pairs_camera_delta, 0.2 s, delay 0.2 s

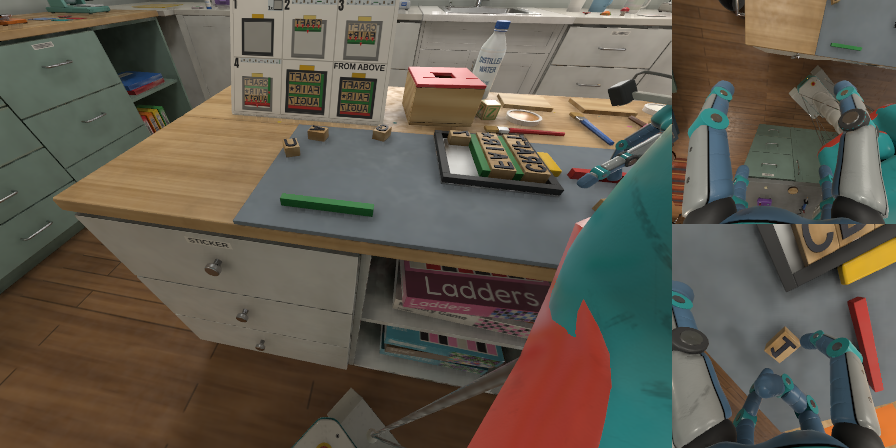R 432 -54 351, -1 71 70, 99 -9 10, 68, tips 0 -98 105, 32 0 124, 0 -17 79, -26 0 123. L -322 -317 -59, 0 71 70, 74 -47 47, 126, tips 0 73 123, 73 0 123, 0 -73 123, -73 0 123. Base. Head -42 45. Camera 274, 0 -71 -71

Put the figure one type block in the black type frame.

R: position x=+1 y=+20 z=+12 rotation rx=+0.0 ry=-0.3 rz=-0.4 grip=+1 thumb thumb_x=+0 thumb_y=+1 thumb_z=+0 index index_x=+0 index_y=+0 index_z=+0 middle middle_x=+0 middle_y=+0 middle_z=+0 ring ring_x=+0 ring_y=+0 ring_z=-1 | L: position x=+0 y=+0 z=+0 | base forward=+0 left=+0 turn_left=+0.0
